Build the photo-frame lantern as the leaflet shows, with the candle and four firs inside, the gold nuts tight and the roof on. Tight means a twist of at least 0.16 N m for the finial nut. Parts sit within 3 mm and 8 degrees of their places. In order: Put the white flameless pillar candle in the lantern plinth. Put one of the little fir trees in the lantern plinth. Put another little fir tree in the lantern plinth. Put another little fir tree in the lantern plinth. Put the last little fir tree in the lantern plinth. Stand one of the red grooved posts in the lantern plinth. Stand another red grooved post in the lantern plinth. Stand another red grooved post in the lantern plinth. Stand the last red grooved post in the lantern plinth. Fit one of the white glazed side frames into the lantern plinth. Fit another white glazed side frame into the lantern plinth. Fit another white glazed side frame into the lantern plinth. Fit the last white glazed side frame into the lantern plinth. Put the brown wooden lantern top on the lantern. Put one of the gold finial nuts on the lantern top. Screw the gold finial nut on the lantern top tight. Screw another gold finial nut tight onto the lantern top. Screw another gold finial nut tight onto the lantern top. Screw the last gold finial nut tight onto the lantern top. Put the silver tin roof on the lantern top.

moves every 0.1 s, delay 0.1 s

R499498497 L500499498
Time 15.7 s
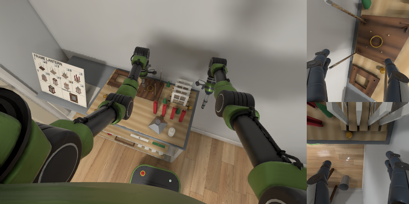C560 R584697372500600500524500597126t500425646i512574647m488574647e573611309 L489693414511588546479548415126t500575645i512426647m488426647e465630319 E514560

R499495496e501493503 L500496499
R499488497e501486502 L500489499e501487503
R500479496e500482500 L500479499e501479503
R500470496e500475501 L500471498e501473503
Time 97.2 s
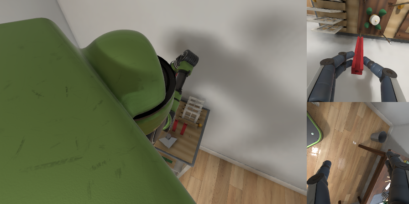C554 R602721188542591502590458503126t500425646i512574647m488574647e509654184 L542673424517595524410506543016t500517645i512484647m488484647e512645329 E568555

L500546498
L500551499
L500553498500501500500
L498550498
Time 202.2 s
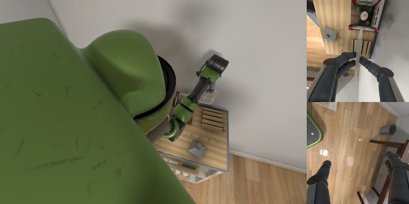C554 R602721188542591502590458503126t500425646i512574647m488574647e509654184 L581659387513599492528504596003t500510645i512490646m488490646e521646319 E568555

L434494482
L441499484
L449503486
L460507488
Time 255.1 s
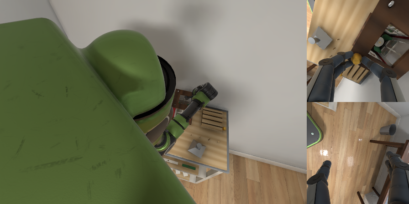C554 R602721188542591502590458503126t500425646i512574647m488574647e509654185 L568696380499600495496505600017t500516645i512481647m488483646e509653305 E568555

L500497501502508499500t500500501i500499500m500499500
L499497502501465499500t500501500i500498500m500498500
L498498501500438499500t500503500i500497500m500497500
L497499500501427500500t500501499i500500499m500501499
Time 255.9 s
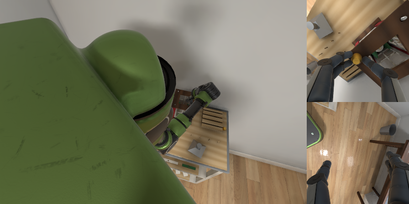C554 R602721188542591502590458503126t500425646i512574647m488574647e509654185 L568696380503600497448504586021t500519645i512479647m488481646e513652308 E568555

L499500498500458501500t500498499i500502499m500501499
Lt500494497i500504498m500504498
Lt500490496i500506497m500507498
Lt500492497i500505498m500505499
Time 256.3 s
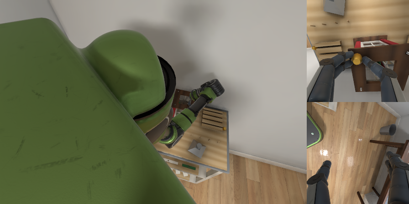C554 R602721188542591502590458503126t500425646i512574647m488574647e509654185 L568696380503600499411504545019t500518646i512482647m488482646e519649313 E568555

Lt500492497i500506498
hold
hold
L499498500500523500500
L499497501500545500500
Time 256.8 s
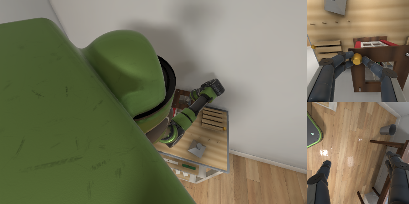C554 R602721188542591502590458503126t500425646i512574647m488574647e509654185 L568697380503600499410504543017t500517645i512482647m488483646e520649314 E568555

L499497501500565500500
L500497502501573500500t500495498i500504498m500502499
L501497502501576500500
L501497502502577500500t500494498i500506498
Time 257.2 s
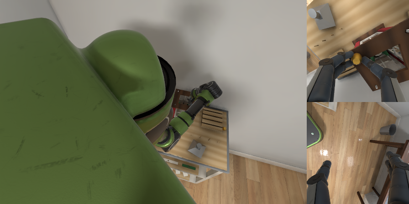C554 R602721188542591502590458503126t500425646i512574647m488574647e509654184 L568696380502600496447505585017t500516645i512481647m488483646e514652309 E568555

L501498500502578499500i500507498m500504499
L501499499502570499500t500495499i500506498m500504499
L500498500501531499500t500499500i500502500m500501500
L499497501501485499500t500501500i500499500m500499500
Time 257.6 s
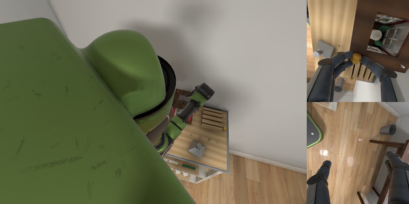C554 R602721188542591502590458503126t500425646i512574647m488574647e509654185 L569696380498600496526504596017t500516644i512481647m488482646e507654304 E568555

L497498501500448499500t500503500i500498500m500498500
L497499500500430499500t500500499i500501500m500501500
L497499499501425500500t500501500i500500499m500500499
L497499499501423501500t500498501i500505500
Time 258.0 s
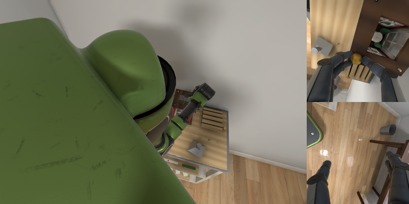C554 R602721188542591502590458503126t500425646i512574647m488574647e509654185 L569696380500600495498505600021t500518645i512479647m488480647e509654305 E568555

L498499498501422501500t500502501i500506500
L498500497501425501500t500499500i500503499m500502500
L499500497500445501500t500495498i500504498m500505499
L498500498500472501500t500491496i500505497m500507498
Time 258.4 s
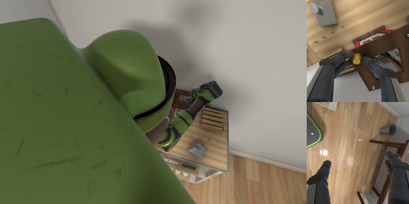C554 R602721188542591502590458503126t500425646i512574647m488574647e509654185 L568696380504600498425504566020t500519646i512482647m488481646e517650311 E568555

L498499500499510501500
L498497501500541501500t500493497i500504499m500504499
L499497501500563500500t500495499i500503500m500502500
L500497502501573500500i500504499m500503500
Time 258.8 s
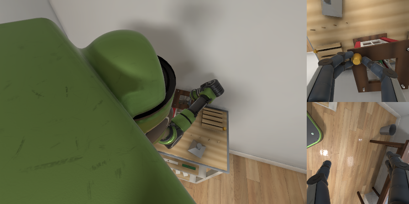C554 R602721188542591502590458503126t500425646i512574647m488574647e509654184 L568697380503600497419504559017t500517644i512481646m488483645e518650312 E568555

L501497502501576500500t500496499
L502498502501577500500t500495498i500506498m500504499
L501499500501577499500t500494498i500507498m500505498
L501499499502570499500t500495498i500505498
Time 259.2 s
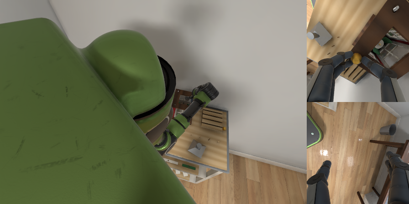C554 R602721188542591502590458503126t500425646i512574647m488574647e509654185 L568696381500600495486505599018t500516645i512480647m488482646e510653306 E568555

L500498500502531498500t500499500i500502500m500501500
L499498501502486499500t500501500i500499500m500499500
L498498501500449499500t500503500i500498500m500498500
L497499500500431500500t500501500i500500499m500500499
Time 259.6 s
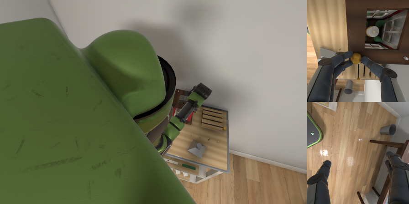C554 R602721188542591502590458503126t500425646i512574647m488574647e509654185 L569696381499600497532504595019t500516645i512480647m488481647e506654303 E568555

L498499499500424500500t500502500i500498500m500500499
L497499499501422501500t500498501i500505500
L498499498501422501500t500497501m500499501
L498500497501426501500i500506500
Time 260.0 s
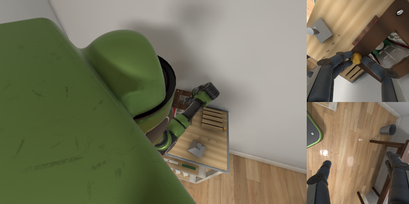C554 R602721188542591502590458503126t500425646i512574647m488574647e509654185 L568696380502600496458505591021t500518645i512479647m488480646e513652308 E568555

L498500497500446501500t500499499i500502499m500501500
L498500498500472501500t500495497i500503498m500504499
L498499499500510501500t500492496i500505497m500506498
L499498501500541501500
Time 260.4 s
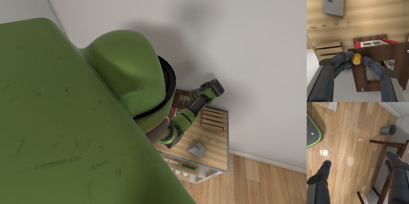C554 R602721188542591502590458503126t500425646i512574647m488574647e509654184 L568696380504600499412504547019t500518645i512482647m488481646e519649313 E568555

L500497501500563500500t500492497i500507498m500505498
L500497502500573500500t500496499i500505499m500502500
L501497502501576500500t500495499i500506499m500503500
L501497502501577500500t500494498i500507498m500503499
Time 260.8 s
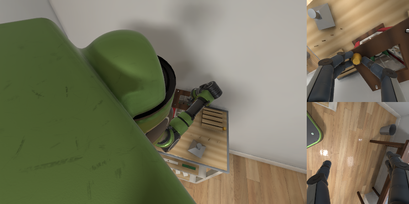C554 R602721188542591502590458503126t500425646i512574647m488574647e509654184 L568697380502600496447504585017t500516644i512481647m488482646e514652309 E568555

L501498500501577499500t500493498m500505499
L501499499502569499500t500495498i500506498m500504498
L500498500502531498500t500499500i500502500m500501500
L499498501502486499500t500501500i500499500m500499500
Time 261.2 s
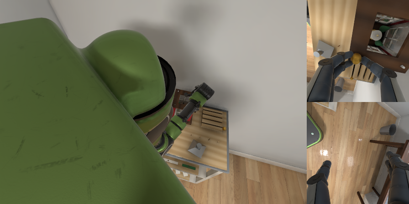C554 R602721188542591502590458503126t500425646i512574647m488574647e509654185 L569696380498600495526505596017t500516645i512481647m488482646e507654304 E568555

L498498501500449499500t500503500i500498500m500498500
L497499500500430500500t500501500i500500499m500501500
L498499499500424500500t500501500i500499500m500500499
L497499498501422500500t500498501i500506500m500504500
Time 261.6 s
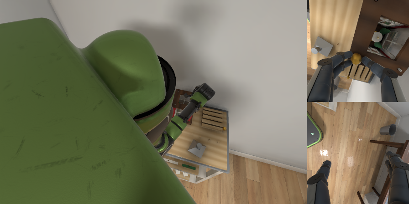C554 R602721188542591502590458503126t500425646i512574647m488574647e509654185 L569696381500600496498504600021t500518645i512479647m488479647e509654305 E568555

L498499497501422501500t500497501m500501500
L498500497501425501500t500501500i500502499
L498500497500445501500t500497498i500502498m500502499
Lt500493496i500504497m500504498
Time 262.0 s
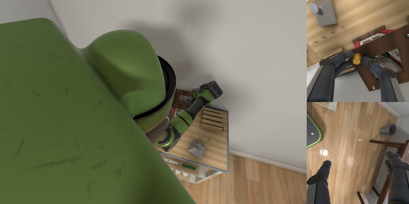C554 R602721188542591502590458503126t500425646i512574647m488574647e509654185 L568696380504600498425504566019t500518646i512482647m488481647e517650311 E568555

Lt500491496m500505498
Lt500494498i500503499m500502499
hold
Lt500495499
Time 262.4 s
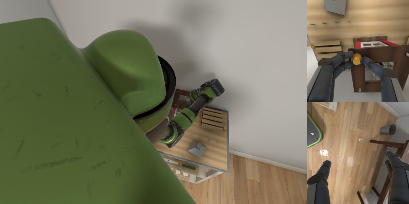C554 R602721188542591502590458503126t500425646i512574647m488574647e509654184 L568697380503600499410504544018t500517644i512481646m488483646e519649313 E568555

hold
L500499499
L500498499500512500500t500494498i500504499m500503499
L499498500500534500500t500493497m500504499
L499497501500555500500t500492497i500505499
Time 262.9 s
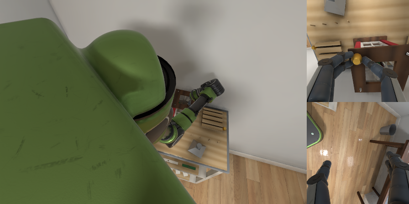C554 R602721188542591502590458503126t500425646i512574647m488574647e509654184 L568697380503600498412504548018t500517645i512481646m488483646e519649314 E568555

L500497502501569500500
L501497502501575500500m500504499
L502497502502577500500
L502498501502578499500i500506498m500505499
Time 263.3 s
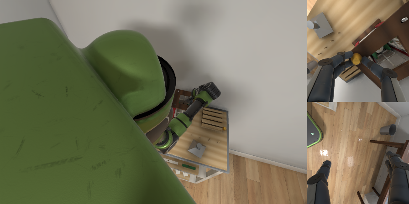C554 R602721188542591502590458503126t500425646i512574647m488574647e509654185 L568696380501600495465505594018t500516644i512481647m488482646e513652308 E568555

L502498499502578499500
L501498499502552498500t500497499i500503499m500503499
L500498501501508499500t500501500i500501500m500500499
L499498501501465499500i500499500m500498500
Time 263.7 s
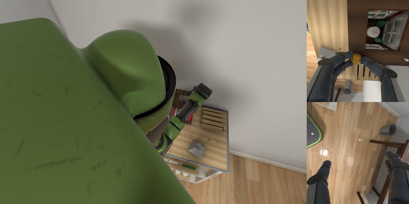C554 R602721188542591502590458503126t500425646i512574647m488574647e509654185 L569696380498600497537504593018t500516644i512480647m488482646e506654303 E568555

L498498500500438500500t500503500i500498500m500497500
L497498500501426500500t500501500i500499500m500500499
L497499499501422500500t500502500i500498500m500499500
L497499498501421501500t500497501i500506500m500504501
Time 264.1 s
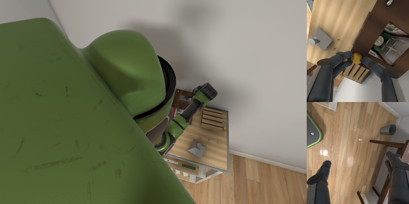C554 R602721188542591502590458503126t500425646i512574647m488574647e509654185 L569696380501600496478505597022t500519645i512479647m488480646e510653306 E568555

L498500497501422501500m500503501
L498500497501435501500t500500501m500504501
L498500498500457501500t500499500i500502500m500502500
L498499499500491501500t500495498i500503499m500502499
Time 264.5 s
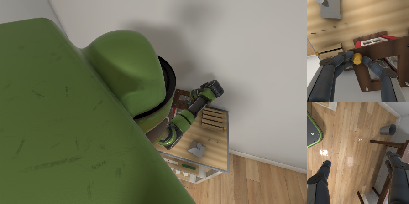C554 R602721188542591502590458503126t500425646i512574647m488574647e509654184 L568697380504600498416504553019t500519646i512482647m488483647e518650312 E568555

L498498501500526501500t500491497i500505498m500504498
L498497501500554501500t500490496i500507497m500506498
L499497502500569500500t500492497i500506497m500504498
L500497502501575500500i500508497m500505498
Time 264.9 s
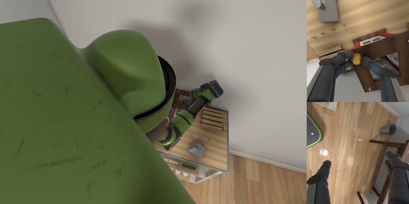C554 R602721188542591502590458503126t500425646i512574647m488574647e508654184 L568697380503600497431504572017t500517645i512482647m488483646e517650311 E568555

L501497502501577500500
L501497501502577499500m500506498
L501498499502577499500i500509497
L501498500502552499500t500497499i500504499m500503499
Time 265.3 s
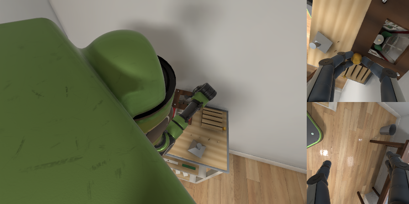C554 R602721188542591502590458503126t500425646i512574647m488574647e508654185 L569697380499600495507505600017t500516645i512481647m488483646e509653305 E568555

L500497501502508499500t500499500i500499500m500499500
L499497502501465499500t500502500i500498500m500498500
L498498501500438499500t500503500i500498500m500498500
L497499500500427499500t500501500i500500499m500501500
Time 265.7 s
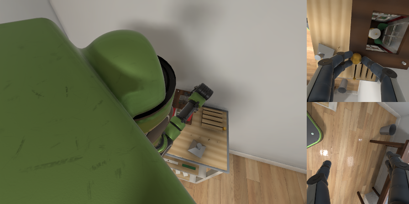C554 R602721188542591502590458503126t500425646i512574647m488574647e509654185 L569696381499600496517504598020t500517645i512479647m488480647e507654304 E568555

L497499499501423500500t500502500i500499500m500499500
L497499498501422501500t500496501i500506500m500505500
L498500497501422501500i500501500m500501500
L498500497500434501500t500498499i500503499m500503499
